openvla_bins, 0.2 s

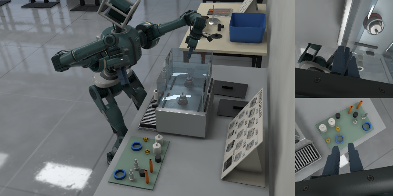R -109 -79 1563, 30 95 9, -58 26 -77, 18. L 245 -247 1895, -19 78 59, -28 53 -80, 3. Base. Camera 1158, -7 -83 -55

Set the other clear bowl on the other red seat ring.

128 128 128 128 128 128 41 128 131 130 128 128 128 0 128 128 128
